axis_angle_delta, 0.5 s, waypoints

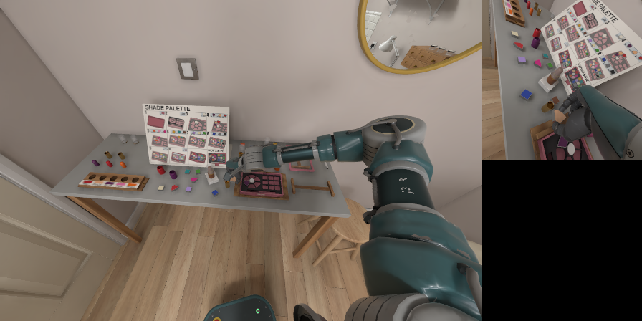R 556 -86 68, 0 0 -100, 90 44 0, 11, tips 15 28 124, 15 65 125, 7 44 71, -9 41 63, -22 39 57. Base. Camera 132 -22 630, 68 -15 -72, -22 -98 0

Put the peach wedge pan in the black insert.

position: 2.7 -6.4 -1.6; rotation: 0.02 -0.04 1.00 16.0; gripper: 0.0; thumb: 0.0 0.3 -0.1; index: 0.0 -0.2 0.0; middle: 0.0 0.0 0.0; ring: 0.0 0.0 0.0; little: 0.0 0.0 0.0
base: 0.0 0.0 0.0
